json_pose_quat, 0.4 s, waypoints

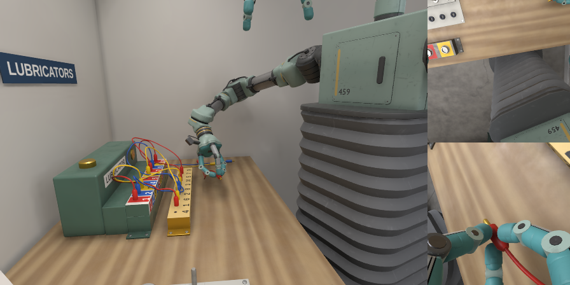R 393 -277 88, 3 72 -69, -4 -69 -72, 11, tips 0 -16 148, 12 1 143, -12 0 144. L 382 -22 519, 0 0 -100, 0 -100 0, 142, tips 0 82 147, 71 -41 147, -71 -41 147. Base. Camera 713 440 384, -39 -89 -23, -91 40 -3
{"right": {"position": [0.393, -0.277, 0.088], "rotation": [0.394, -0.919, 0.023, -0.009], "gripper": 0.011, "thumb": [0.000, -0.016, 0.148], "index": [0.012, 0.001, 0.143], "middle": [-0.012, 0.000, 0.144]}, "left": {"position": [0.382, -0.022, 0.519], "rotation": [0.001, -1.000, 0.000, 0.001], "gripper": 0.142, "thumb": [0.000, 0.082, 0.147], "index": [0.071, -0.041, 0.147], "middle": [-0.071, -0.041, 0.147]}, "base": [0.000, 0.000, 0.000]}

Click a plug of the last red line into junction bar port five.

{"right": {"position": [0.387, -0.332, 0.114], "rotation": [0.174, -0.978, -0.113, 0.019], "gripper": 0.000, "thumb": [0.000, -0.015, 0.147], "index": [-0.006, -0.002, 0.133], "middle": [0.007, -0.003, 0.133]}, "left": {"position": [0.383, -0.022, 0.518], "rotation": [0.000, -1.000, 0.000, 0.002]}}
